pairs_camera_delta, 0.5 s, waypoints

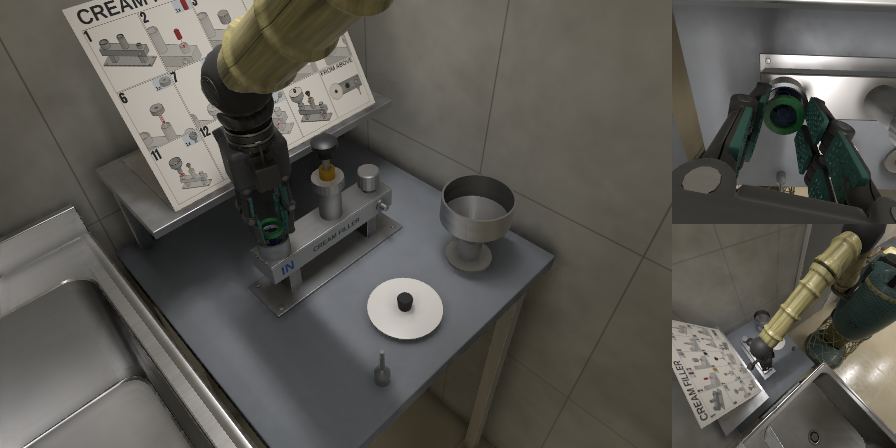R -101 -5 744, 7 73 68, 89 -35 29, 36. Camera 666, -7 -72 -69

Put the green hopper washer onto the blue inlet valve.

position x=+0 y=+10 z=+11 rotation rx=+0.0 ry=+0.1 rz=-0.1 grip=-4
